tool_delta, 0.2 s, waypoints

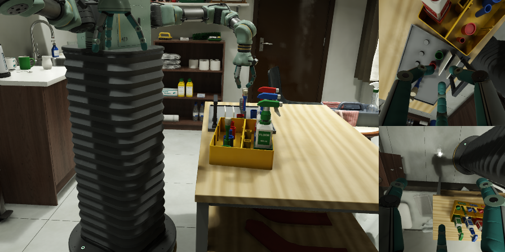R -213 87 1006, 0 100 0, 51 0 86, 142, tips 0 -82 147, 71 41 147, -71 41 147. L 248 303 1534, 0 100 0, -58 0 -81, 35, tips 0 25 147, 22 -13 146, -22 -13 146. Base. Camera 525, 0 31 95, 100 -1 0

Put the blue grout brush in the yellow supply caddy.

R500500500500500500500 L475423513500500483499t500500499i500500500m500500500 B499500500
